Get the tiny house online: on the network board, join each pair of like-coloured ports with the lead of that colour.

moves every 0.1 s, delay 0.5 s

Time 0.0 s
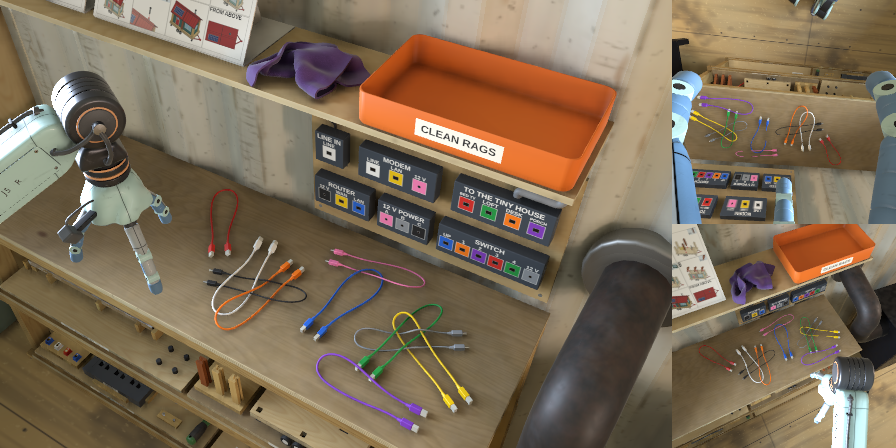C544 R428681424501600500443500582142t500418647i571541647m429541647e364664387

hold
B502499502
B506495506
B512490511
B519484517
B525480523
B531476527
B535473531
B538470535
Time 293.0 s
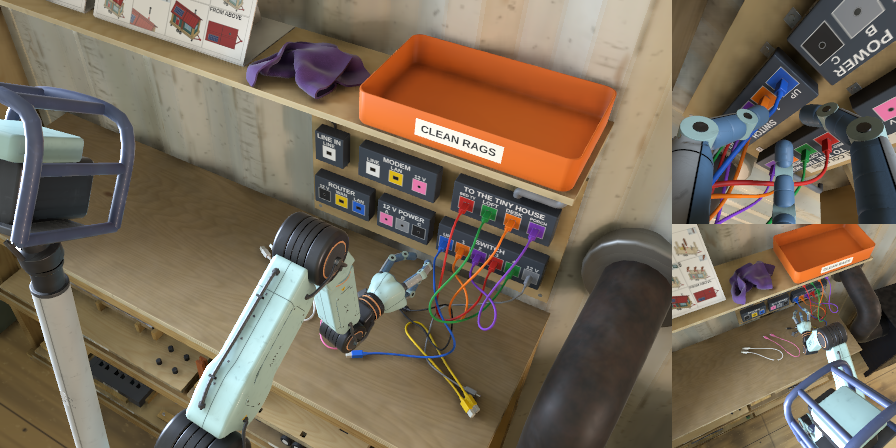C544 R550786513573496568485402510032t500476647i521512647m479512647e493705448

R491503505517520511500
R491503505516520511500
R492502505516519510500
R493502505516519511500
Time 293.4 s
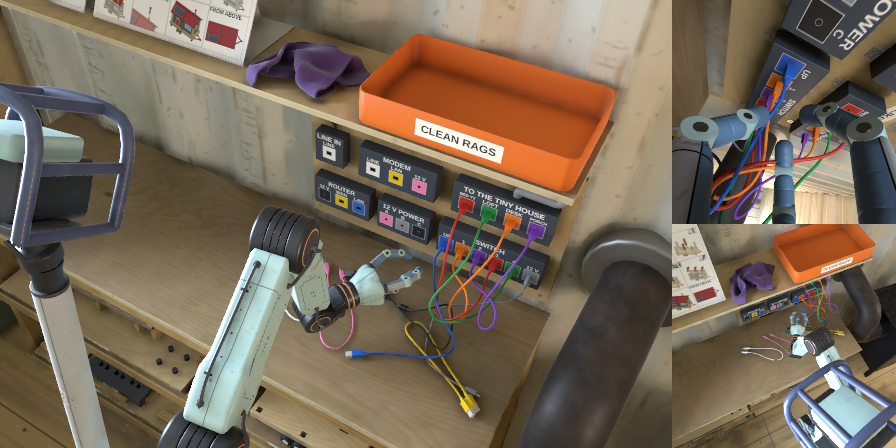C544 R546787513590495543500401488032t500476647i521512647m479512647e482709457

R494503505516519511500
R493503506516520510500
R494503506516520510500
R494502506516519511500
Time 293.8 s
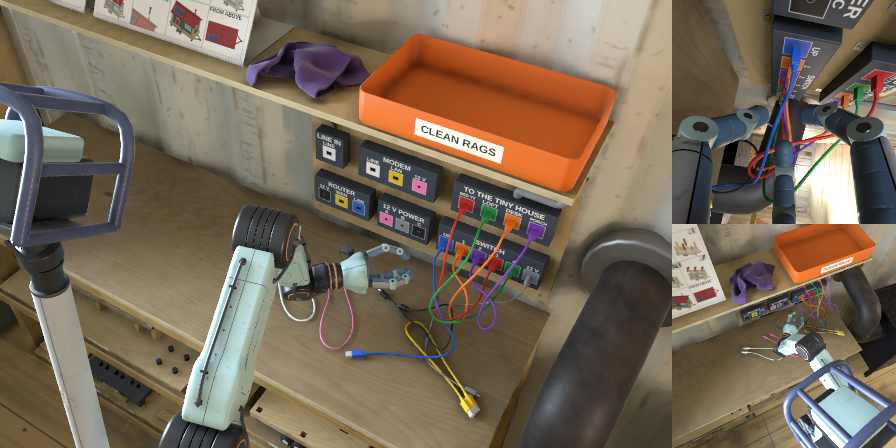C544 R542789514599503515509408462032t500476647i521512647m479512647e473712462

R494502505516519511500
R494502506516519511500
R495503506515518510500
R496503506516519510500
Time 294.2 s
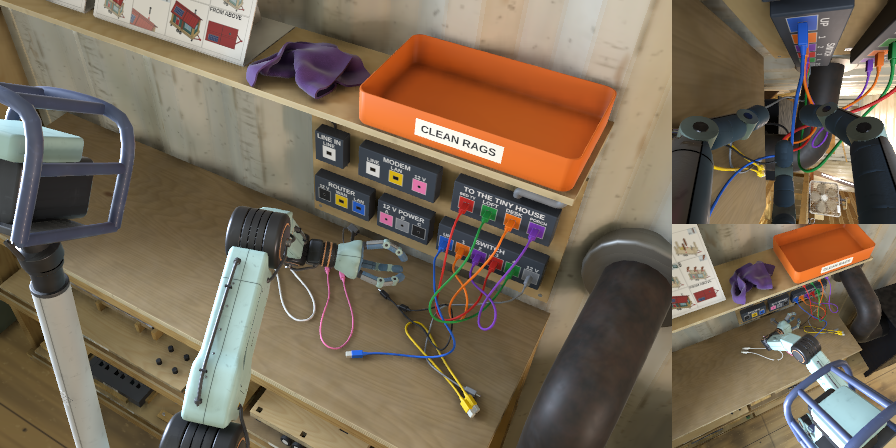C544 R539790516598519488508422438032t500476647i521512647m479512647e469715465

R496504506516519510500
R496504506516519511500
R495504507516519511500
R495505507516519510500
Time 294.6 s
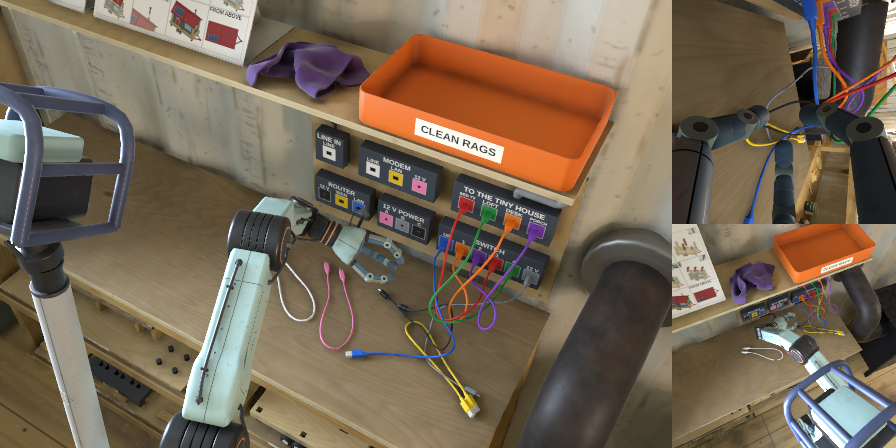C544 R536792518586540469499440420032t500476647i521512647m479512647e469719466

R495506507516519510500
R494509508515518510500
R493514509510512507500
R493518508505506503500
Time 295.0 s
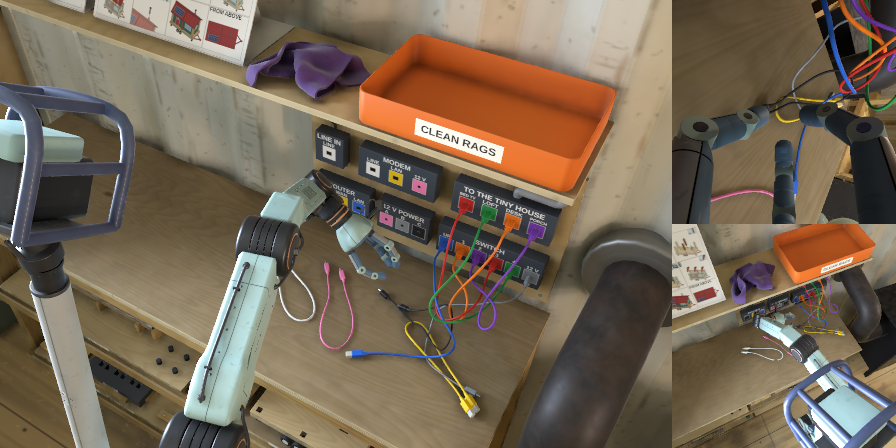C544 R534794520568561459482459411032t500476647i521512647m479512647e472724468

R495512505
hold
hold
hold
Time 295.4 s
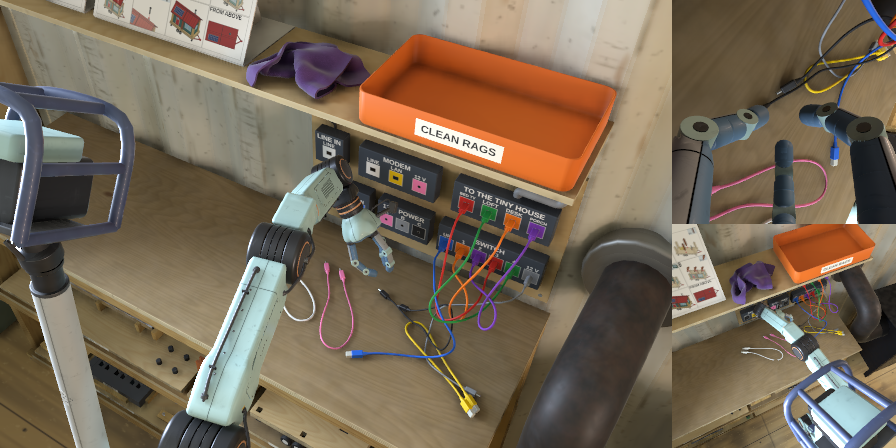C544 R531798524546579459462476411032t500476647i521512647m479512647e477729468

R505511495500501500500
R510521491500502500500
R512524490
R510522490
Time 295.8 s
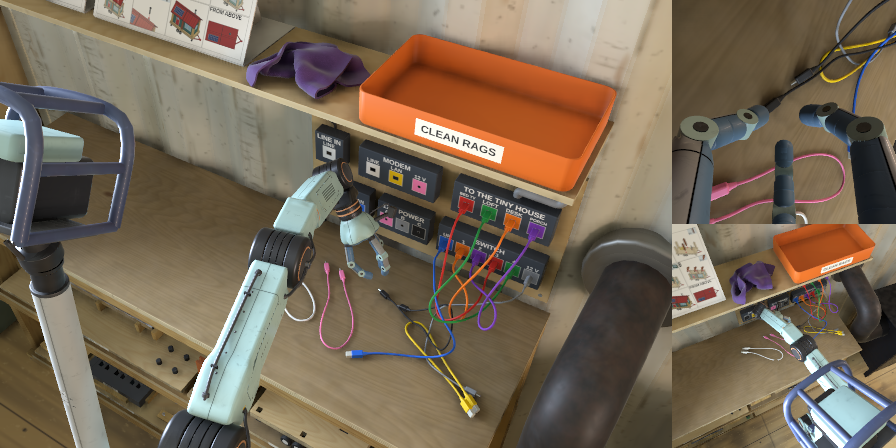C544 R529802526543581460460478411032t500476647i521512647m479512647e477734469

R507517493
R504513496
R503511498
R502509499
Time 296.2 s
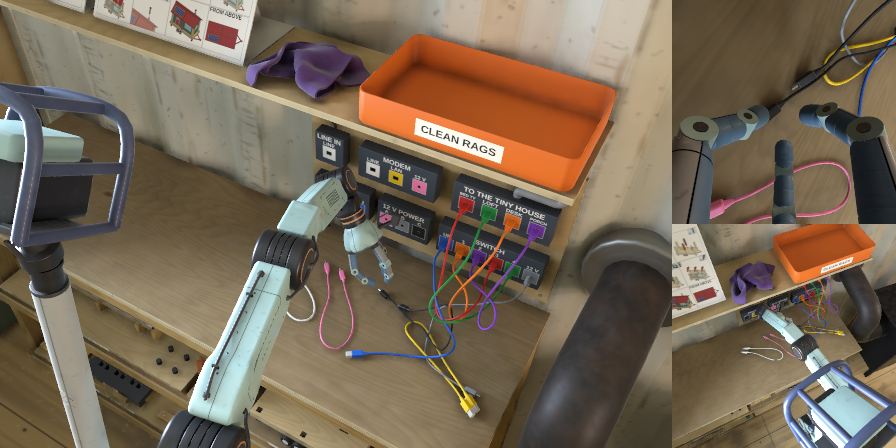C544 R532808523543581459458477412032t500476647i521512647m479512647e479735469

R501505499
hold
hold
R502503501t500506500i494497500m504497501
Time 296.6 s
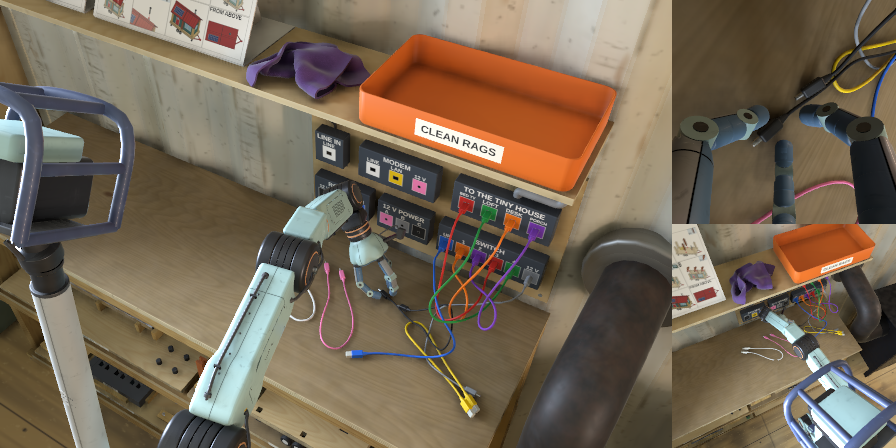C544 R534815520543581459459477412032t500476647i521512647m479512647e481736469

R503504502t500513500i489494500m509494501
R502505502499500501500i489494500m509493501
R501505501t500505498i493496497m505495498
R500505500500500500500t500507495i489494493m509492493
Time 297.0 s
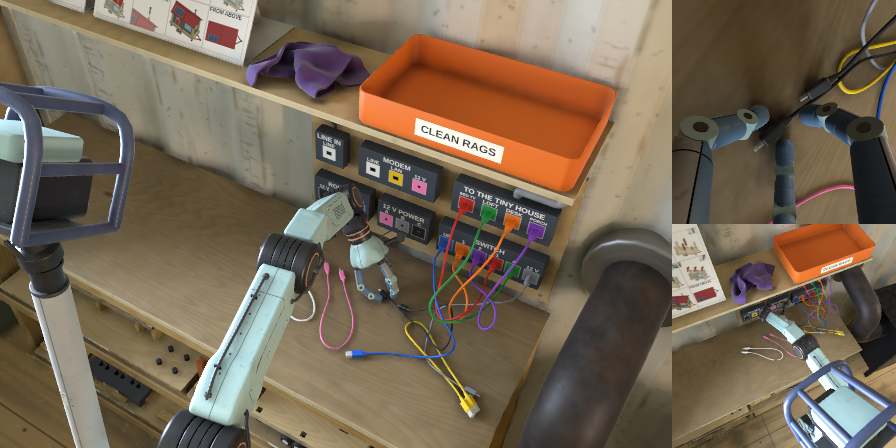C544 R535817520543581459459477412031t500476647i521512647m481512646e481737469

R500505499t500510494i487492491m513488490
Rt500509496i490494494m512489492
R499503498m511489492
R497500492i493496496
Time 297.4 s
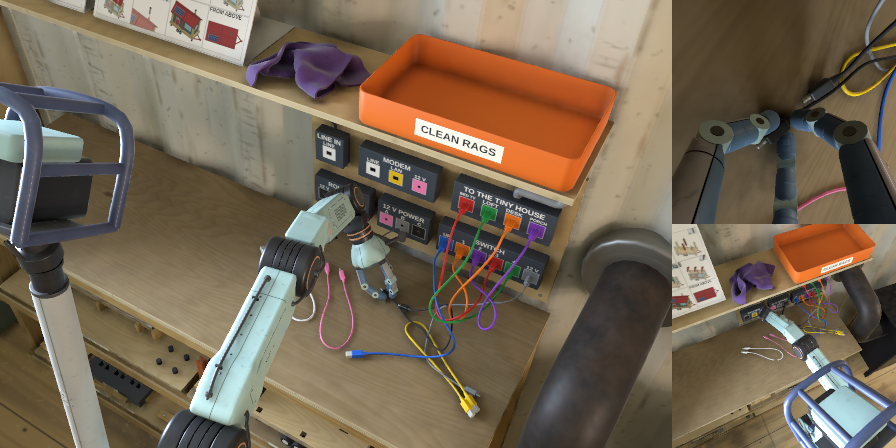C544 R535818521542581459459477412011t500487647i512507647m489510648e482740469

R494497484m510488492
R491494475t500508497i495498498m508490494
R489493470t500506497i498500499m505491495
R489495468t500508496i497499498m507490494
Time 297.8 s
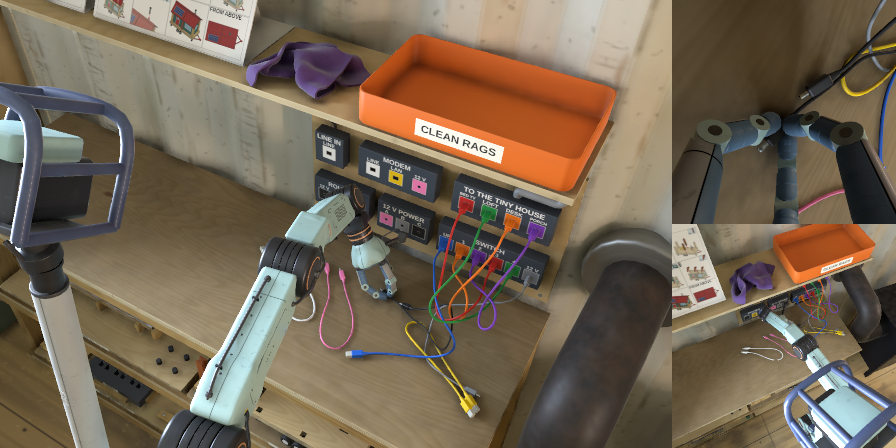C544 R535818521543581459458477412005t500488645i507504643m491509646e482740469

R488497467t500509495i495498497m508489493
R488500468t500510495i494497497m510488493
R489503469
R492506474t500508496i496498498m507488494
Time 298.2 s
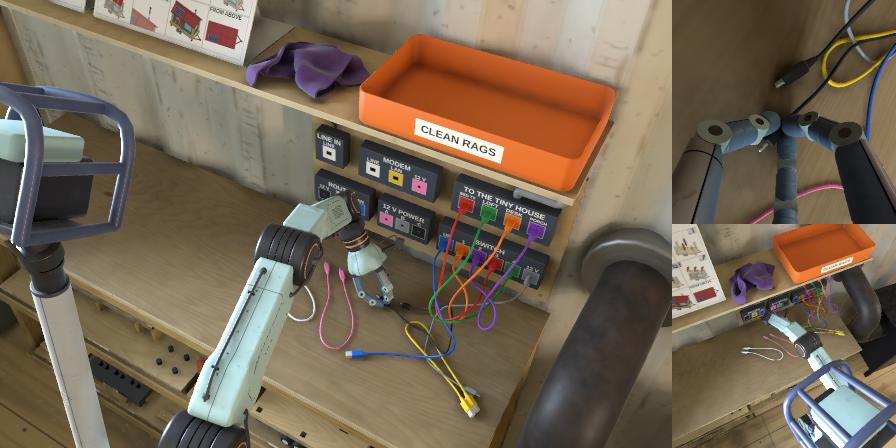C544 R532817513543581459459477412005t500487646i506503643m491508645e481729466

R494507481t500507497i498499499m506489495
R496505490i499500499m505489495
R498502497500501500500t500506497
Rt500508497i497499499m507488494
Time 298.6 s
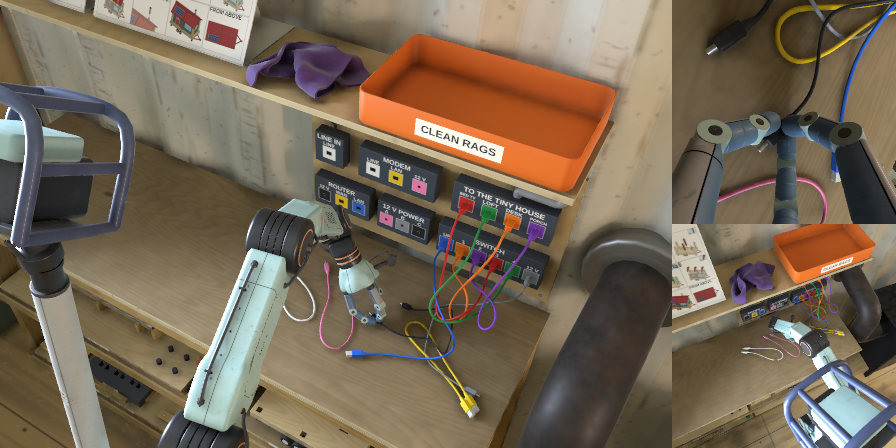C544 R527816499543581459459477412005t500488645i506503643m491508645e479713460

R500502499499501501500t500509496i496498498m509487493
Rt500510495i495497497m510486492
hold
R498501500500499500500i495498497
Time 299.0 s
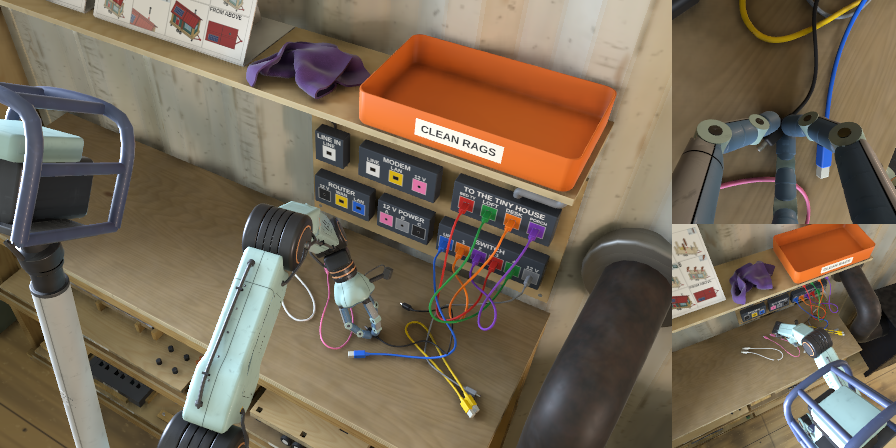C544 R525818492543581459459477412006t500487646i506503643m490508646e479708458

R487492500500495500500
R474484500500490500500
R466484500500487500500t500508496i501501500m506489494
R462490501499487500500
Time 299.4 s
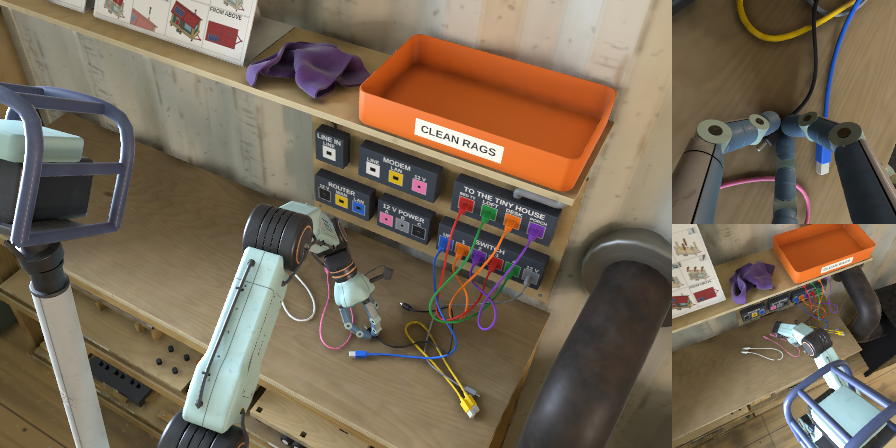C544 R525818492542581459458477412005t500487646i506503643m490508646e479708458

R461494502499487500500
R459496502500487501500
R459498503500488501500
R460499504500488500500
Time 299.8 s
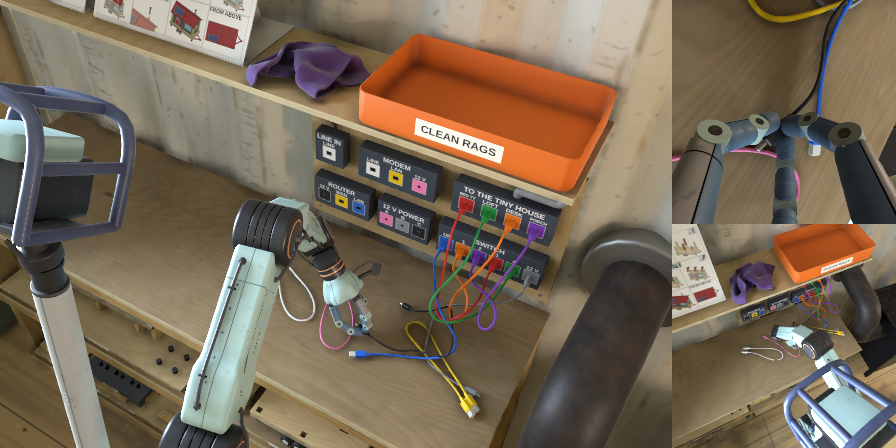C544 R517814491546581463467477408005t500487646i506503643m490508646e475703456

R461500506500490500500
R462500507500492501500
R462500508500493501500
R462500509500493500500
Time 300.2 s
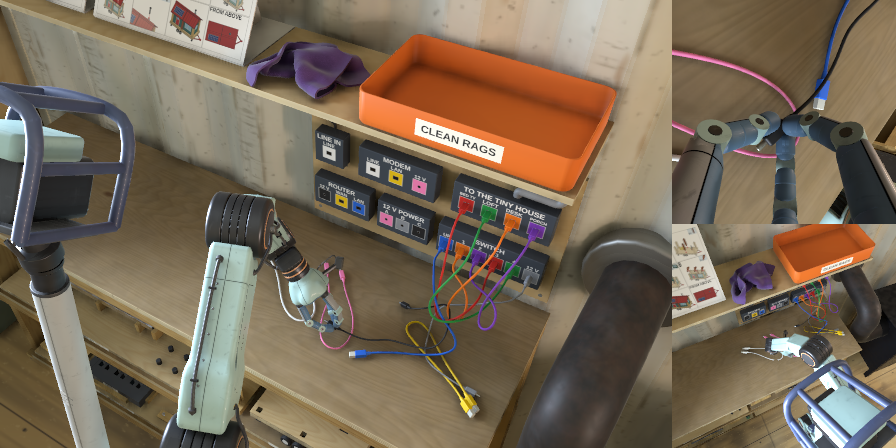C544 R500811493552581473486477404006t500487646i507504643m490508646e464696453

R461500510500493500500t499508496i501500501
R462501510500493501500
R463500511500493501500
R465500512500494500500
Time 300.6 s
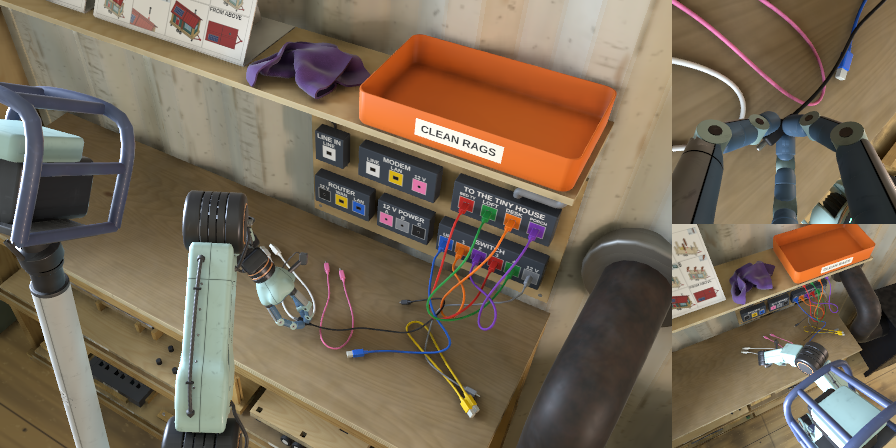C544 R483811496556581481501477403006t500487646i507504643m490508646e454694453

R478500507
R492501502500499500500
hold
R501500500
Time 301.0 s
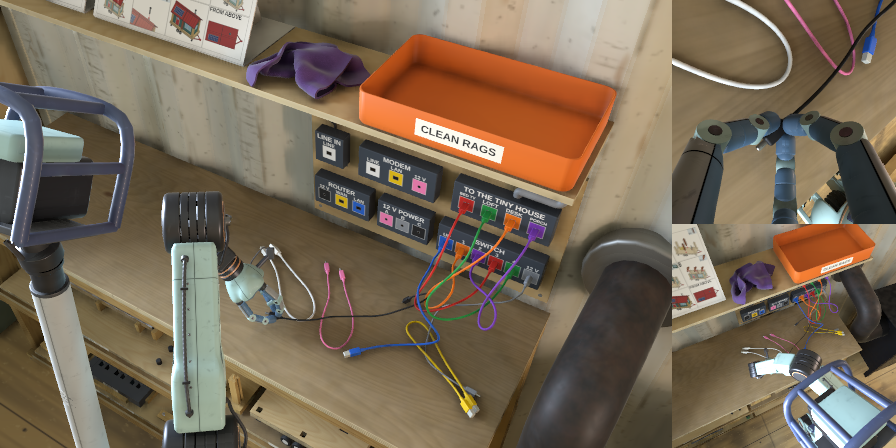C544 R466811500557581488512477403006t500487646i507504644m490508646e445695453

hold
hold
hold
hold
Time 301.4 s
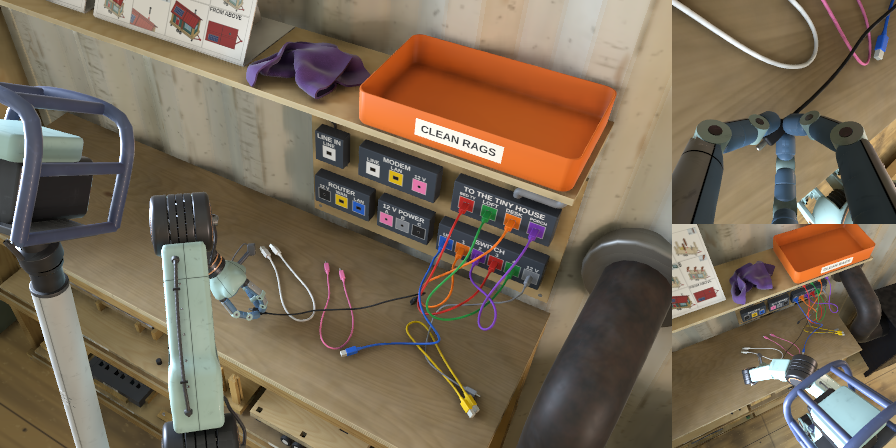C544 R458812503558581490516477404006t500487646i507504644m490508646e439697454

hold
hold
hold
hold
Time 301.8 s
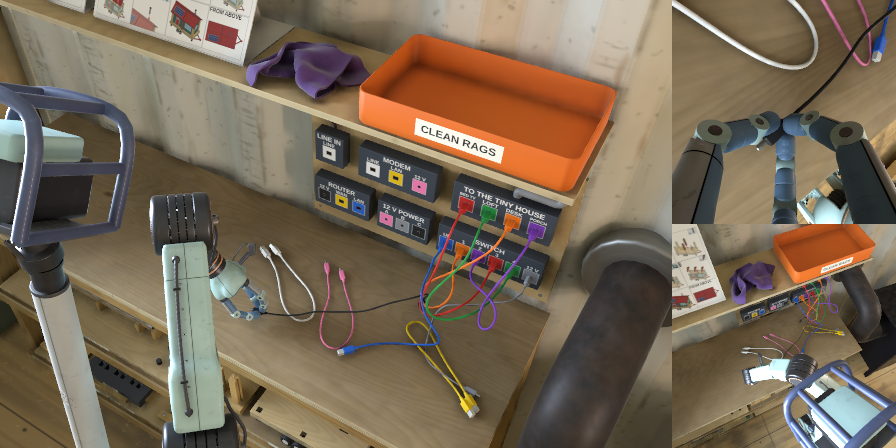C544 R458811503558581490516477404006t500487646i507504644m490508646e440697454

B500501500
B500502500
B500503500
B499505500
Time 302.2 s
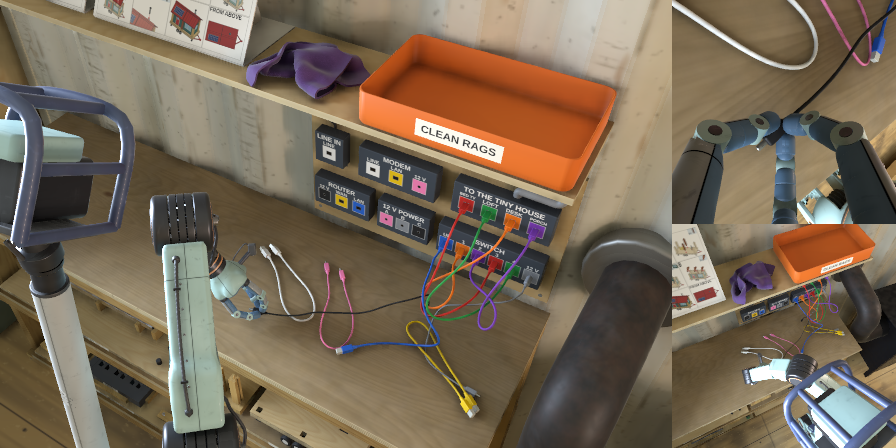C544 R458811503558581490516477404006t500487646i507504644m490508646e440696454

B499507500
B499508500
B500509500
B500510500
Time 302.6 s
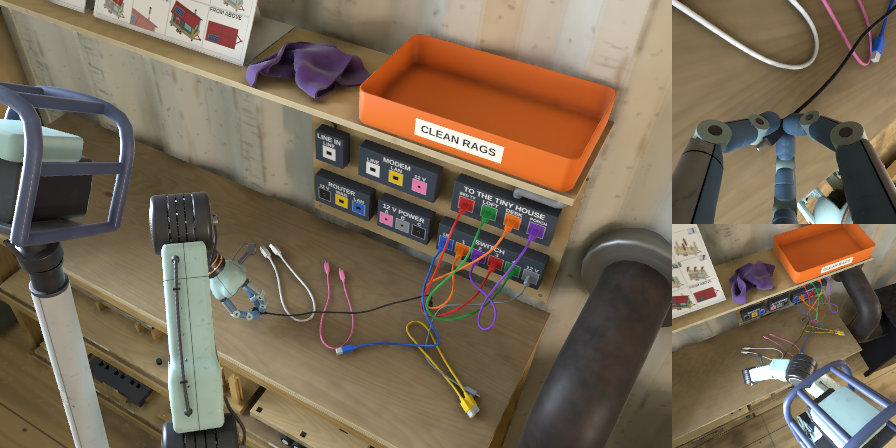C544 R458811503558581490516477404006t500487646i507504644m490508646e439696454

B499512500
B499513500
B499513500
B499514500
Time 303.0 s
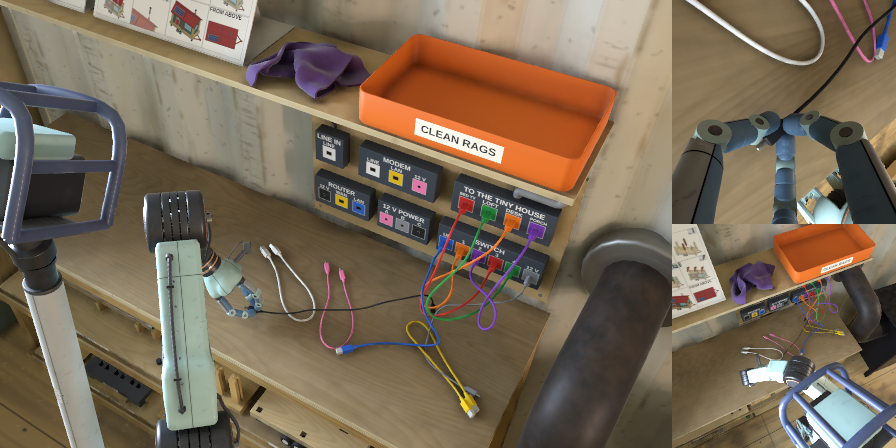C544 R455811504558581490516477404006t500487646i507504644m490508646e437696455

B499515500
B499515500
B499516500
B499516500
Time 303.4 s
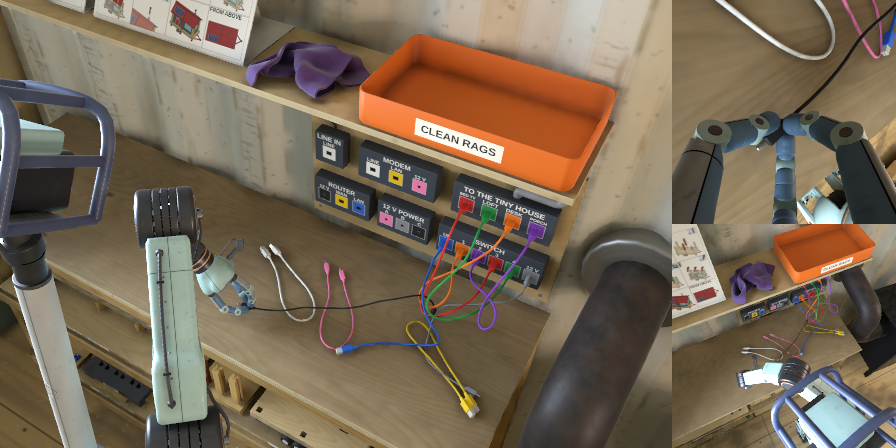C544 R450811507558581490516477404006t500487646i507504644m490508646e432696458

B499516500
Rt499509496i501501501m507489494 B499517500
B499517500
B499516501
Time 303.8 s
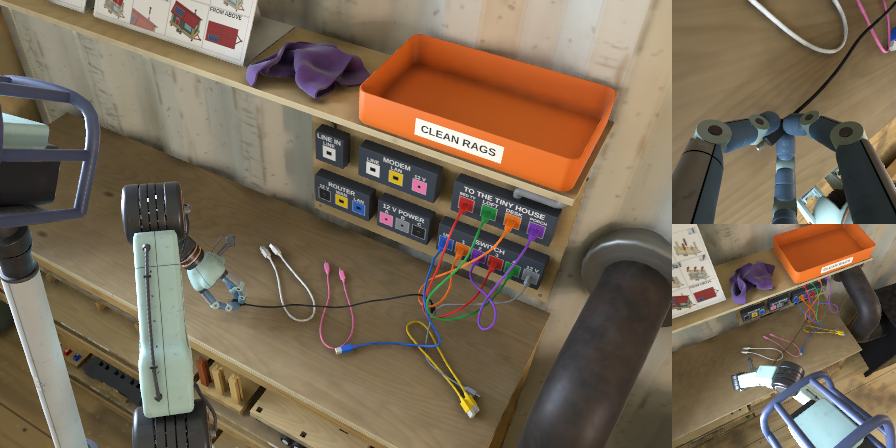C544 R444811510558581490516477404006t500487646i507504644m490508646e427696461

B499515501
B499515500
B499515500
B499514500
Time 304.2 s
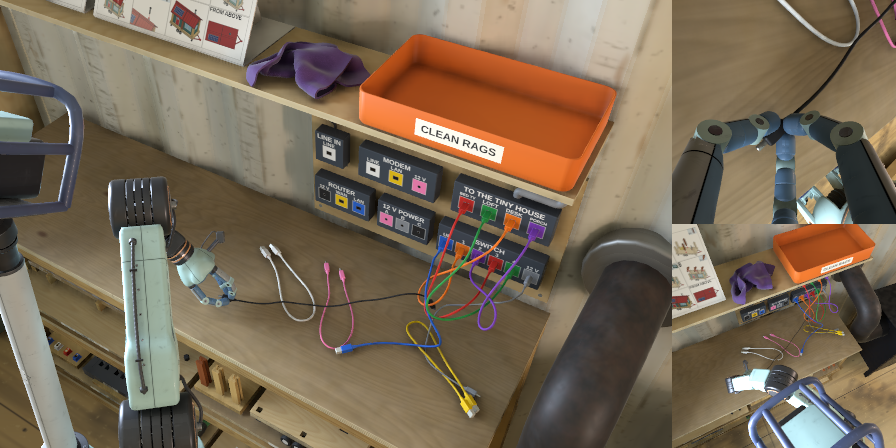C544 R438811513558581490516477404007t500487646i508504644m490508646e420696464

B499513500
B499512500
B499511500
B499510500
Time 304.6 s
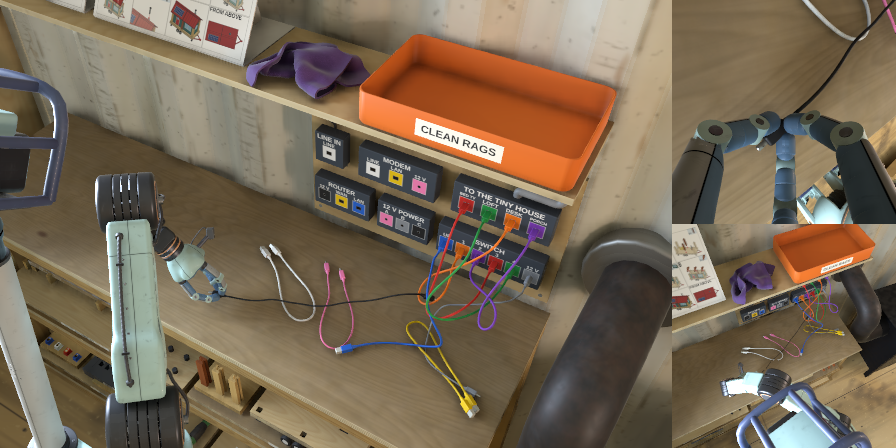C544 R432811516558581490516477404007t500487646i508504644m490508646e414696467

B499509500
B500508500
B500506500
B500505500
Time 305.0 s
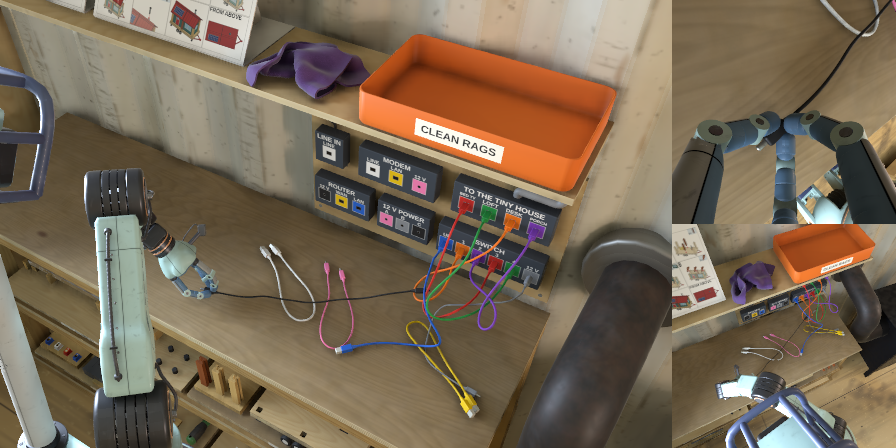C544 R427811519558581490516477404007t500487646i508504645m490508646e409696470

hold
B500502500
hold
hold
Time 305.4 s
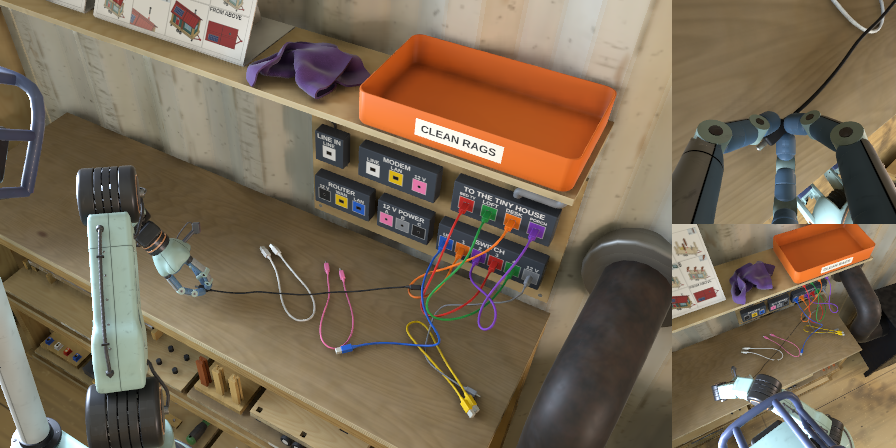C544 R423811521558581490516477404007t500487646i508504645m490508646e405697472

hold
Rt499508495i499500499
hold
hold
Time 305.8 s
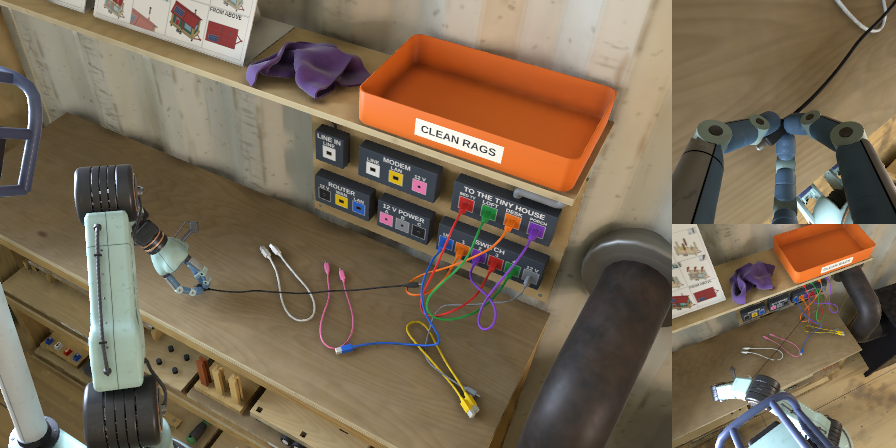C544 R422811521558581490516477404007t500487646i508504645m490508646e404697473

hold
hold
hold
hold
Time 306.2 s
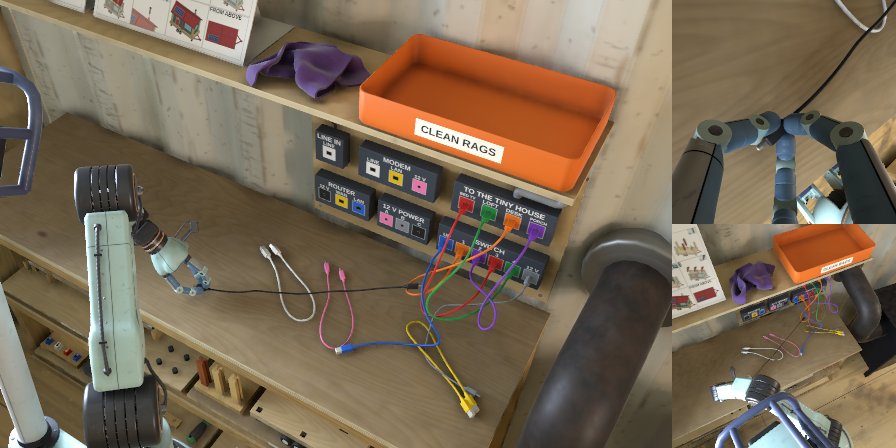C544 R422811521558581490516477404007t500487645i508504644m490508646e404697473

B500504500
B500512500
B500520500
B500526500
B500529500
B499528500
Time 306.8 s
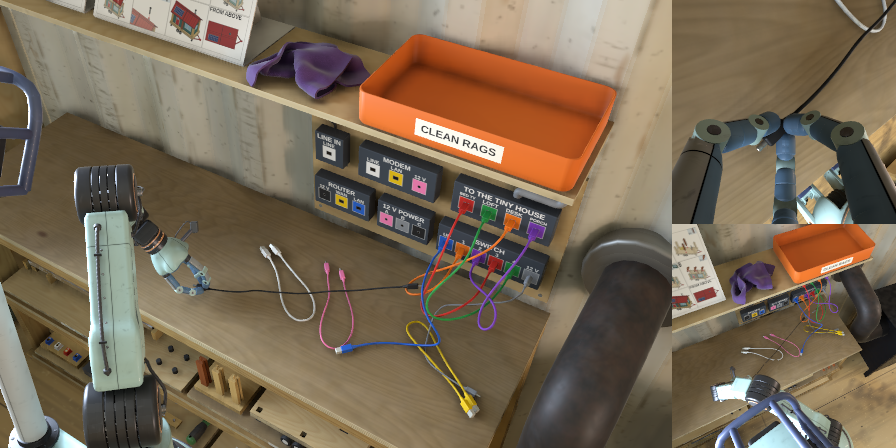C544 R422811521558581490516477404007t500487645i508504644m490508646e404696473

Rt499506498m504491496 B499523501
Rt499507497i497498498m506491495 B500517501
Ri496498498m507491495 B500508500
Rt500505498i499500500m504493497
